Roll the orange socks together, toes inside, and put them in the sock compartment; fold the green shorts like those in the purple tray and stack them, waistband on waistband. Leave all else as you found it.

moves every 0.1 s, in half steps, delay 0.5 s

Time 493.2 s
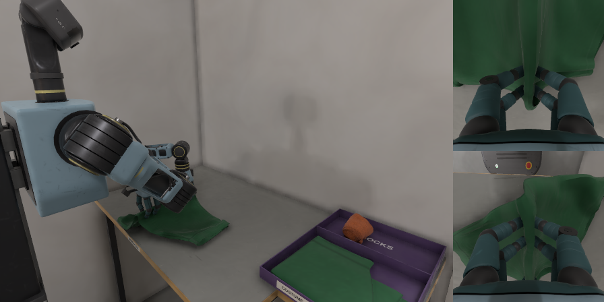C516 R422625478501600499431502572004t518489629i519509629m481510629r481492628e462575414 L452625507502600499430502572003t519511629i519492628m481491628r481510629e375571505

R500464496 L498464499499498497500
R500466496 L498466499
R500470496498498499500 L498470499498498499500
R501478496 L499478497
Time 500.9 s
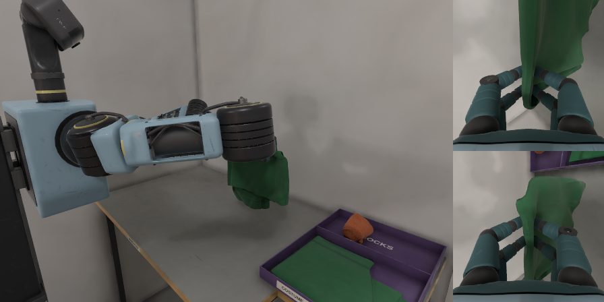C516 R534563461556564552452576457003t519489629i519508628m481510629r481492628e506521356 L506563492557564552452577457003t518511629i519492629m481490629r481510629e408548496

R493496501
hold
hold
L496496500
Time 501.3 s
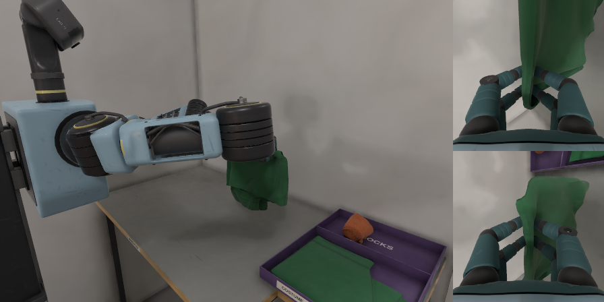C516 R534563461556564552452577457003t519489629i519508628m481510629r481492628e506521356 L506563492557564551452577457003t518511629i519492629m481490629r481510629e408548496

hold
hold
hold
hold
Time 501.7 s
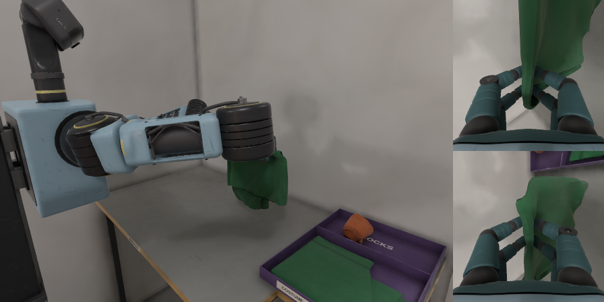C516 R534563462556564552452577457003t519489629i519508628m481510629r481492628e506521357 L505563493557564551452576457003t518511629i519492629m481490629r481510629e408548496

hold
hold
hold
hold
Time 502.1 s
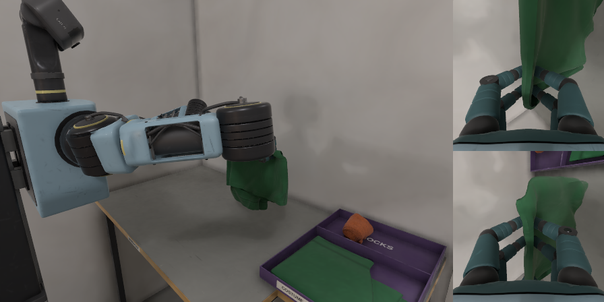C516 R534563461556564552452577457003t519489629i519508628m481510629r481492628e506521357 L505562493557564551452576457003t518511629i519492629m481490629r481510629e408548496

hold
hold
hold
hold
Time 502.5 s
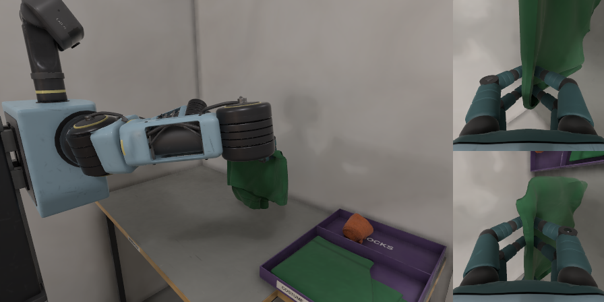C516 R534563462556564552452577457003t519489629i519508628m481510629r481492628e506521357 L505562493557564551452577457003t518511629i519492629m481490629r481510629e408548496

hold
B500496500
B499488500
B498478500
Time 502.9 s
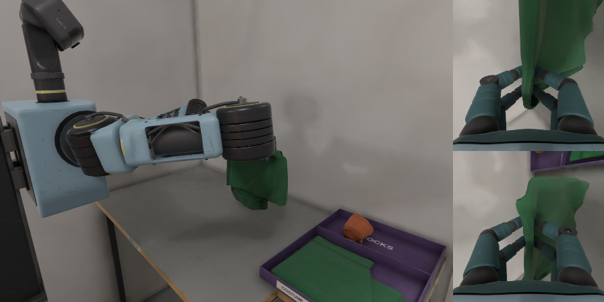C516 R534563462556564552452577457003t519489629i519508628m481510629r481492628e506521357 L505562493557564551452576457003t518511629i519492629m481490629r481510629e408548496

B497469500
B497461500
B497455500
B496449500
